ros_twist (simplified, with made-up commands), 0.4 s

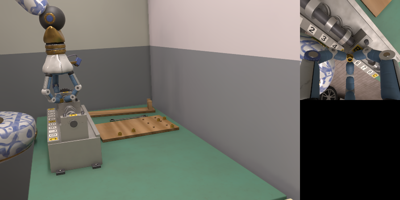R 320 -44 148, 0 0 -100, 22 -98 0, 18, tips 0 -17 132, 15 8 133, -14 9 133. Base. Camera 306 -1027 353, 29 93 -22, 95 -30 -4

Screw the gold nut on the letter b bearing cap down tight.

twist: {linear: {x: 0.000, y: 0.000, z: 0.000}, angular: {x: 0.00, y: 0.00, z: 1.95}}
gripper: {position: 0.018}
thumb: {thumb_x: 0.000, thumb_y: 0.000, thumb_z: 0.000}
index: {index_x: 0.000, index_y: 0.000, index_z: 0.000}
middle: {middle_x: 0.000, middle_y: 0.000, middle_z: 0.000}
cmd_vel: {linear: {x: 0.000, y: 0.000}, angular: {z: 0.000}}
